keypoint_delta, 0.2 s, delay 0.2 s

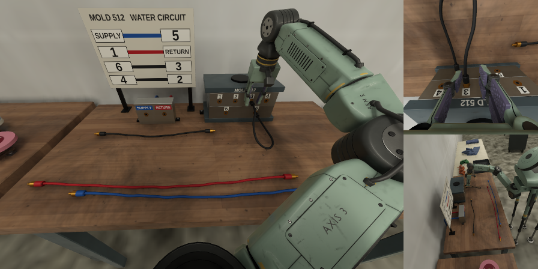R 206 266 534, 1 97 23, -100 0 3, 36. Base. Head -2 40. Camera 417, 0 64 76, 100 0 0

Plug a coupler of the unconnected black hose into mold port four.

R456498478513499483519499515 B500500500
